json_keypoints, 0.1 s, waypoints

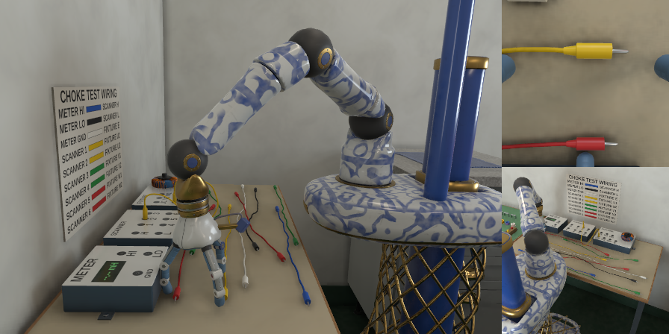R 476 325 824, -11 -1 -99, 48 87 -6, 120, tips 0 -68 146, 58 34 147, -59 34 147. Base. Camera 413 1010 1210, -3 -98 -21, -100 3 3
{"arm": {"points": [489.5, 326.1, 943.6, 442.2, 263.8, 828.8, 509.8, 386.1, 820.0], "thumb": [0.0, -68.1, 146.1], "index": [58.5, 33.6, 146.6], "middle": [-59.3, 34.2, 146.5]}, "base": [0.0, 0.0, 0.000]}

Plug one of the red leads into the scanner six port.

{"arm": {"points": [476.8, 325.5, 943.2, 427.7, 263.3, 829.2, 495.9, 385.1, 819.2], "thumb": [0.0, -68.0, 146.2], "index": [58.8, 33.7, 146.5], "middle": [-59.6, 34.1, 147.0]}, "base": [0.5, -0.4, 0.000]}
